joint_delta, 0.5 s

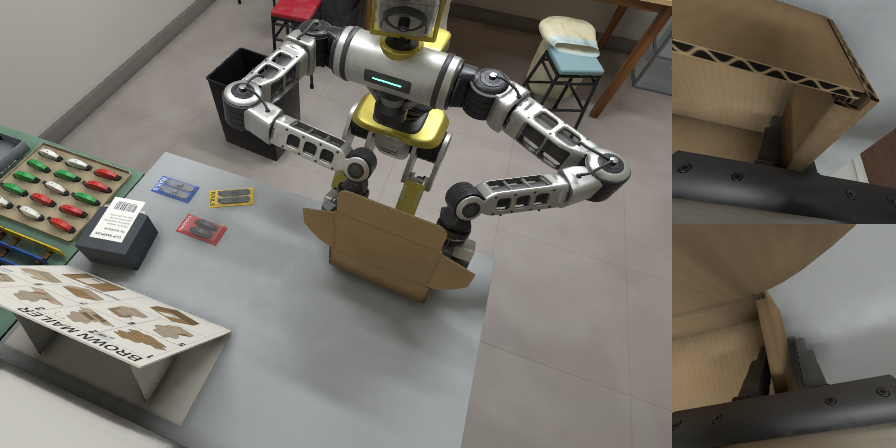R joints 92 8 -97 100 -113 84 -87, 444 42 823, 41 0 -91, 1 -100 1, 29. L joints 83 69 -88 125 -116 75 -118, 440 267 824, 41 1 -91, -4 100 0, 10. Torso joints 287. Base. Camera 898 233 1630, -51 -23 -83, -44 90 2

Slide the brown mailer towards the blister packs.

R553517554550567558525501 L499499499500497499502490 B500500500
